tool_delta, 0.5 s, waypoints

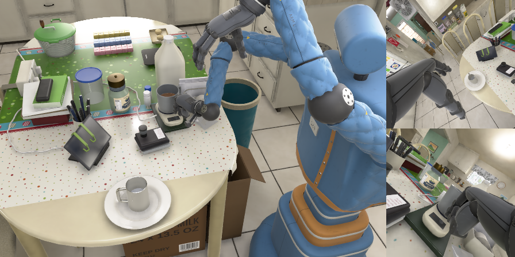R -64 954 1183, -33 85 40, -53 -52 67, 0, tips 23 43 81, 23 47 124, 6 44 75, -13 40 67. L 70 456 784, 0 100 0, 98 0 22, 96, tips 17 13 122, 29 -106 123, 6 -107 125, -18 -107 121. Camera 1025, 0 66 75, 100 0 0

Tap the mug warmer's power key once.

R500487520501501500500t502499499i500499501m500500500r500500500 L500500500500500500500
